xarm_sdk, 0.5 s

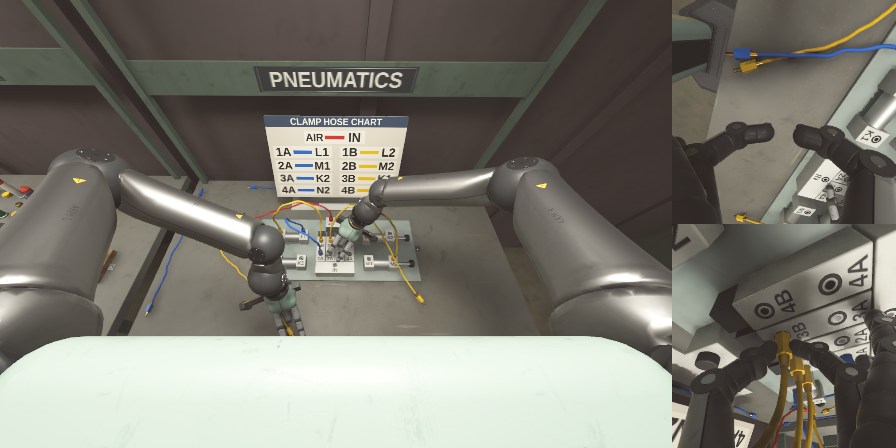R 533 -18 74, 10 33 -94, -94 35 2, 7, tips 0 -14 143, 23 78 145, 0 11 144, -23 77 145. L 283 144 137, 1 1 -100, 95 32 1, 15, tips 0 17 129, 23 -102 129, 0 -16 130, -23 -98 133. Base. Head 0 57. Camera 122 0 818, 54 0 -84, 0 -100 0
right.set_servo_cartesian([532.7, -18.2, 73.6, 178.5, 19.9, -110.9])
right.set_gripper_position(49)
right.move_thumb(0.0, -13.8, 142.7)
right.move_index(23.0, 77.6, 145.3)
right.move_middle(0.0, 11.2, 144.4)
right.move_ring(-23.0, 77.4, 145.4)
left.set_servo_cartesian([282.8, 144.0, 137.4, 179.2, -0.4, 108.6])
left.set_gripper_position(101)
left.move_thumb(0.0, 16.9, 128.6)
left.move_index(23.0, -102.3, 129.4)
left.move_middle(0.0, -15.8, 130.3)
left.move_ring(-23.0, -97.8, 133.3)
base.move(0.0, 0.0, 0.0)
head.move(0.0, 57.2)

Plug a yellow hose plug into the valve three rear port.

right.set_servo_cartesian([532.1, -19.7, 74.1, 178.3, 19.3, -111.0])
right.set_gripper_position(198)
right.move_thumb(0.0, -25.9, 144.9)
right.move_index(23.0, 98.5, 132.5)
right.move_middle(0.0, 23.9, 146.7)
right.move_ring(-23.0, 99.0, 132.6)
left.set_servo_cartesian([283.8, 144.0, 137.4, 179.2, -0.4, 108.6])
left.set_gripper_position(100)
left.move_thumb(0.0, 16.8, 128.6)
left.move_index(23.0, -102.8, 129.7)
left.move_middle(0.0, -15.7, 130.4)
left.move_ring(-23.0, -102.4, 128.7)
base.move(0.0, -0.1, 0.0)
